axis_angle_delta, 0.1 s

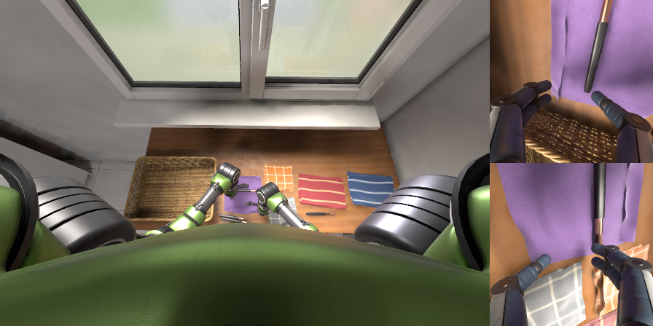R 251 -84 30, 32 5 -95, 95 -2 32, 61, tips 0 -40 145, 12 38 146, -12 38 147. L 331 68 62, 34 2 -94, -94 0 -34, 60, tips 0 39 146, 12 -38 146, -12 -38 147. Base. Head 0 69. Camera 87 0 1016, 36 0 -93, 0 -100 0

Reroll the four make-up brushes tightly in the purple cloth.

right position: -0.1 -0.1 -0.1; rotation: -0.73 -0.68 0.08 0.1; gripper: 6.2; thumb: 0.0 -0.1 0.1; index: 0.0 0.0 0.0; middle: 0.0 0.0 0.0
left position: 3.5 -2.1 0.2; rotation: -1.00 -0.01 -0.09 0.4; gripper: 6.0; thumb: 0.0 0.1 0.0; index: 0.0 0.0 0.0; middle: 0.0 0.0 0.0
